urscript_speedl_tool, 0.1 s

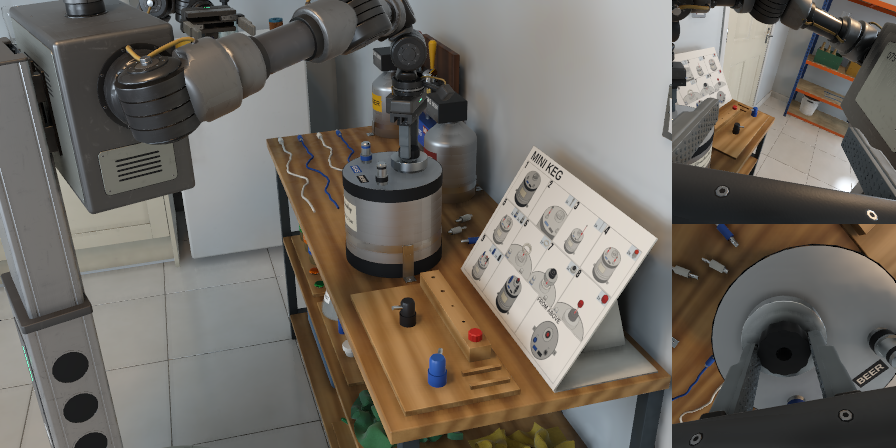R 124 583 1503, 0 100 0, -37 0 -93, 43. L -252 346 1614, 47 11 -87, -87 -7 -48, 110. Camera 833, -2 45 89, 100 5 0

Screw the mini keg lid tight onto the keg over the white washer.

speedl(in_tool([0.000, 0.000, 0.000, 0.00, 0.00, 2.13]), a=5) # right
rq_move(177) # right
speedl(in_tool([0.000, 0.000, 0.000, 0.00, 0.00, 0.00]), a=5) # left
rq_move(0) # left
